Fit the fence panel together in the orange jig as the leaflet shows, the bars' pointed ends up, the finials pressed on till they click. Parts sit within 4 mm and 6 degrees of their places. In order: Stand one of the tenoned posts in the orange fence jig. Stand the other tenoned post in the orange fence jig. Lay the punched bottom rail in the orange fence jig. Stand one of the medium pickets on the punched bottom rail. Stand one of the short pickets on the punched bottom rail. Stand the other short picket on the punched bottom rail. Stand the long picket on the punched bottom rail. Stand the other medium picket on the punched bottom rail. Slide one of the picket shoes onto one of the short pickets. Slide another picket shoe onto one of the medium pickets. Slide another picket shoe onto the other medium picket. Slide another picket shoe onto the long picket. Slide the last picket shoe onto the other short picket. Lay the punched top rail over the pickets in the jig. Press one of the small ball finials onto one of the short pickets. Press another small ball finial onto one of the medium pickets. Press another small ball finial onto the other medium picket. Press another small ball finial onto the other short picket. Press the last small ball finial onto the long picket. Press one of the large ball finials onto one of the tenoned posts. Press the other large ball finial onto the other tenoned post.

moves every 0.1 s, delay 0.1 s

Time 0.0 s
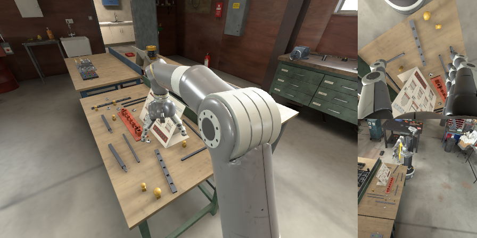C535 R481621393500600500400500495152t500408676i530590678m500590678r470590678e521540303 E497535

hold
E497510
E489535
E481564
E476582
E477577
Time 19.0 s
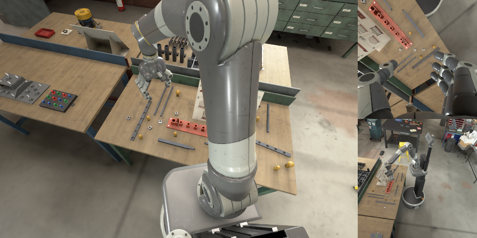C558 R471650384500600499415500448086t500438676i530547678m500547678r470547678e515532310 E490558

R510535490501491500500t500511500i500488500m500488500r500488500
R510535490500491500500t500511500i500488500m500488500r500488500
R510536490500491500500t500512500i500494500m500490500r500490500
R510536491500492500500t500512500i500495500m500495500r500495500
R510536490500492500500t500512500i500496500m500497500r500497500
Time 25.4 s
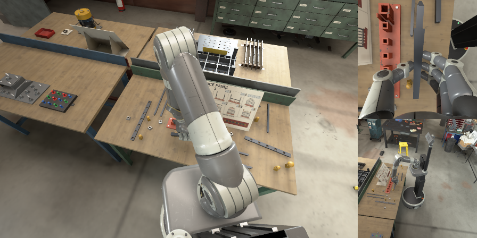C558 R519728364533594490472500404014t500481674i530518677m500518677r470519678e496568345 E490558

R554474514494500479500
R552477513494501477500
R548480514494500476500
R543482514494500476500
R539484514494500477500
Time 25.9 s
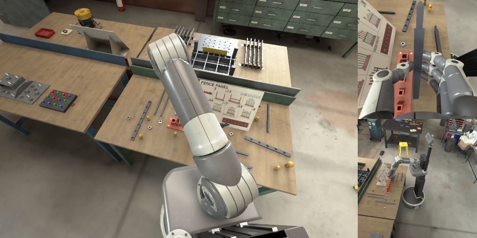C558 R548716371567571480472500404014t500481674i530518677m500518677r470519678e491574346 E490558

R534485514494500477500
R527487515494500476500e478549506
R520490516494499476500e477556504
R513497513494499476500t500521491m500487495r500487495
R508503509494499478500
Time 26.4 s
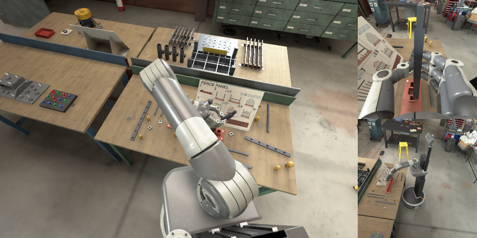C558 R563709379590534473472500404014t500481674i530518677m500518677r470519677e481597350 E490558

R504507504495499482500
R502507501497500487500
R501506500498500491500
R502504501498499492500
R501503500498499494500
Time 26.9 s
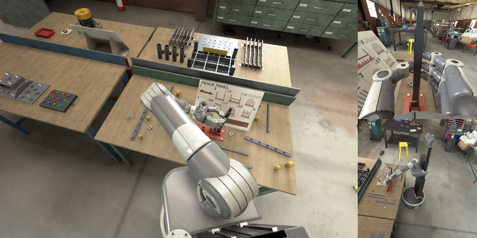C558 R565712380596507472472500404014t500481674i530518677m500518677r470518677e477624349 E490558

R500503499499500496500
R500501500500500497500
hold
R500499500499500499500
R500499499
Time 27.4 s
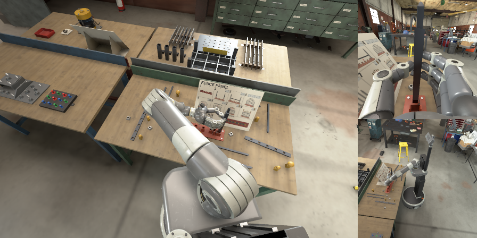C558 R565713380596501472472500404014t500481674i530518677m500518677r470518677e477631348 E490558

hold
hold
hold
R500501500
R500503501
R499504501
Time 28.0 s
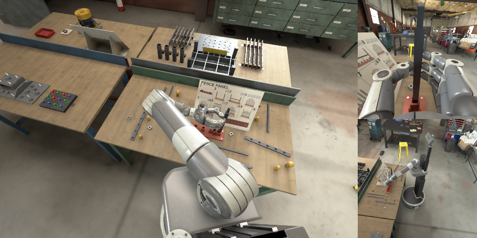C558 R565714380596500472472500404014t500481674i530518677m500518677r470518677e477632348 E490558

R499503501
R499503500
R500502500
R500502500
R500502500
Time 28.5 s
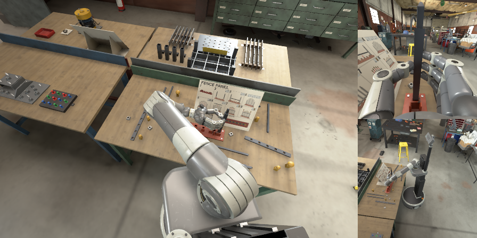C558 R565716381596500472472500404014t500481674i530518677m500518677r470518677e478634348 E490558

R500503499
R500502499
R500502500501500500500
R501503500
R501503499501499500500
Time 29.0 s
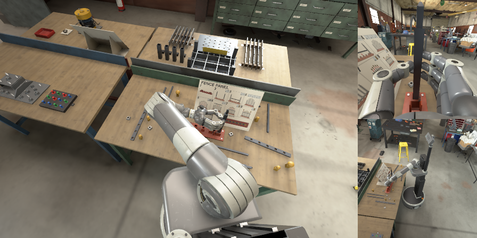C558 R565718381596500472472501404014t500481674i530518677m500518677r470518677e478636348 E490558

R501503499
R500503499
R500504500
R500505500
R500504500
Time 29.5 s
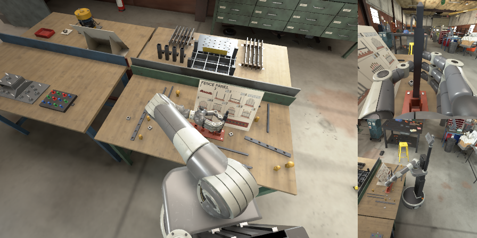C558 R565721381596501473472501404014t500481674i530518677m500518677r470518677e479638348 E490558

R500504500
R500504500
R501504500
R501504500
R500505500
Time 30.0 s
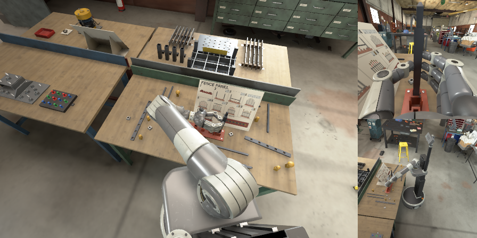C558 R565724381596501472472501404014t500481674i530518677m500518677r470518677e480641348 E490558

R500504500
R500504500
R500504500t500520492
hold
hold
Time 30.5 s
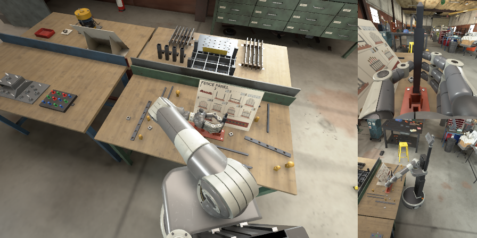C558 R565727381596501472472501404014t500481674i530518677m500518677r470518677e481644348 E490558

R500500500t500515494i500492497m500490496r500490497
Rt500505498i500497499m500496499r500497499
Rt500499500i500501500m500501500r500501500
Rt500498500i500502500m500502500r500502500
Rt500497500i500503500m500503500r500503500
Rt500496500i500504500m500504500r500504500
R500500500500500501500t500494500i500505500m500505500r500505500
R496499501501501501500t500493500i500507500m500507500r500506500
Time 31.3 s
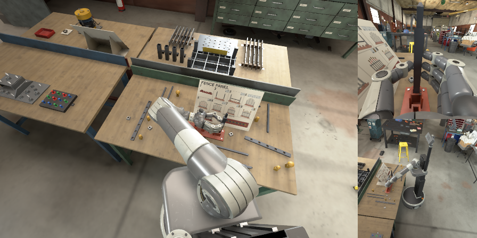C558 R565727381596501473473501404021t500477675i530521678m500522678r470522678e481644348 E490558

R488498503502502500500t500494501m500505500
R477496505504503498500
R466492504507506497500
R461487498512510496500
R466484486517514494500
